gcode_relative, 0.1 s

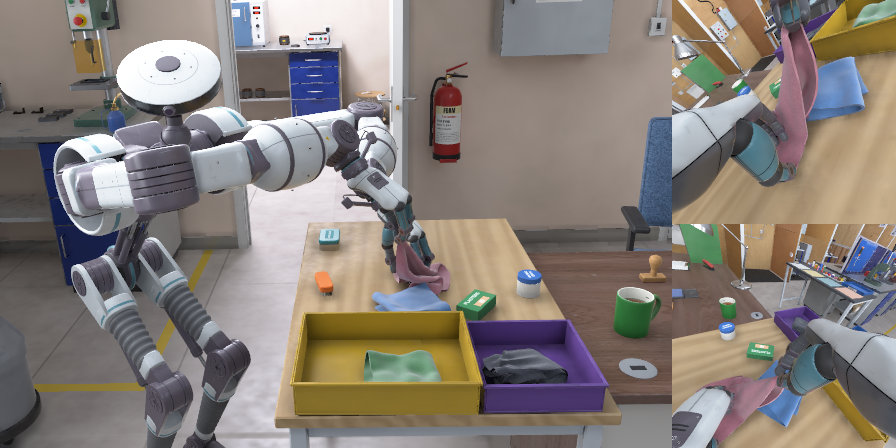R 706 206 179, 6 30 -95, 98 -19 0, 0, tips 20 50 153, 31 64 154, 6 64 154. L 641 319 25, 5 -1 -100, -100 -8 -5, 42, tips 21 -27 153, 29 -89 155, 6 -89 154. Base. Camera 1523 -931 757, -62 69 -37, 75 66 -3

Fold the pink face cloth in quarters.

T2 G91 G1 X0.2 Y0.3 Z-0.4 A0.0 B0.0 C0.0 S38.7
T2 M100 (thumb) 0.1 -2.1 -0.2
T2 M100 (index) -0.1 2.6 0.0
T2 M100 (middle) -0.2 2.6 -0.9
